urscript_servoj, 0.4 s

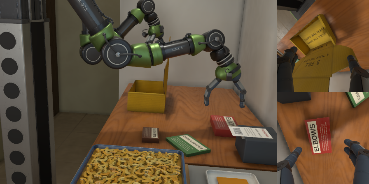R joints -18 27 76 -13 -66 -159, 672 -57 104, -2 1 -100, -100 4 2, 112, tips 0 -65 145, 12 63 147, -12 64 146. L joints 24 -4 140 0 -104 -147, 402 314 223, 10 -34 -94, 63 75 -21, 126, tips 0 75 146, 12 -74 147, -12 -74 146. Torso joints 641. Base. Camera 449 -1122 419, -9 96 -26, 99 10 3
servoj([-0.3061, 0.4774, 1.3275, -0.2343, -1.1589, -2.7685]) # right
rq_move(30) # right
set_thumb([0.000, -0.065, 0.145]) # right
set_index([0.012, 0.063, 0.147]) # right
set_middle([-0.012, 0.064, 0.146]) # right
servoj([0.4265, -0.0640, 2.4413, -0.0051, -1.8196, -2.5588]) # left
rq_move(0) # left
set_thumb([0.000, 0.075, 0.146]) # left
set_index([0.012, -0.074, 0.147]) # left
set_middle([-0.012, -0.074, 0.146]) # left
set_torso([0.641])
set_base([0.000, 0.000, 0.0000])

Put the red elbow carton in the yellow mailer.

servoj([-0.3050, 0.4879, 1.2963, -0.2271, -1.1170, -2.7950]) # right
set_index([0.012, 0.063, 0.146]) # right
